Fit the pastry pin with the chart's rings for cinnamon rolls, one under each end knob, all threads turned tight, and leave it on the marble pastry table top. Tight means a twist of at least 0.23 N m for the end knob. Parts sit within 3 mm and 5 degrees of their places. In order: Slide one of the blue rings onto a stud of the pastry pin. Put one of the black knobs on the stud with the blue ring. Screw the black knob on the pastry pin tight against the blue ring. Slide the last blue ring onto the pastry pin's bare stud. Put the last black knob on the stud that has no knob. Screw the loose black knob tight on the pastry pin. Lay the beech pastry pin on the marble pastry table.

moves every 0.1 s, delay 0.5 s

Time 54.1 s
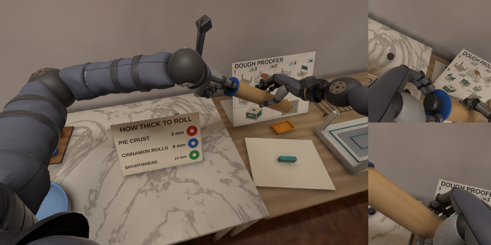C549 R566603368449585516490475596041t515517624i521574625m504574625r488575622l472572609e622544267 L532583360585548519547443433042t515482624i524425626m506425625r490459564l478460557e425565334

L499500499451472488500
L499500499451472488500
L500500499452472488500
Rl501497500 L500501499452472488500
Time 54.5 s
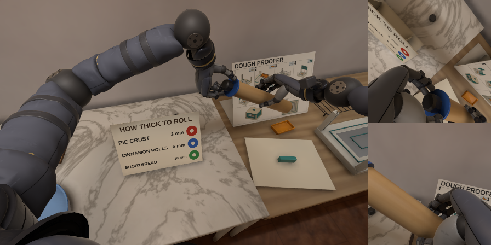C549 R566603368449585516490475596041t515517624i521574625m504574625r488575622l472572609e621544267 L532583360585549520549413505042t515482624i524425625m506425625r490459566l478461559e433567335

L499500498452472488500
L499500498452472488500
L499500498452472488500
L499501498451472488500
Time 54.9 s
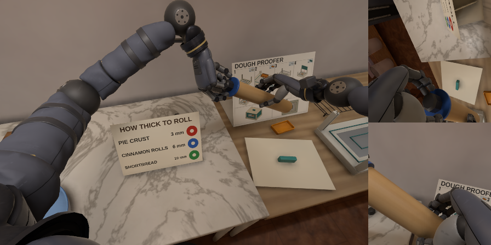C549 R566603368449585516490475596041t515517624i521574625m504574625r488575622l472572609e621544267 L531583360585549520517439577042t515482624i524425625m506425625r490459566l478461559e436573334

L500500498451472488500
L500500498452471488500
L500500498452471488500
L500499498452471488500e475518472
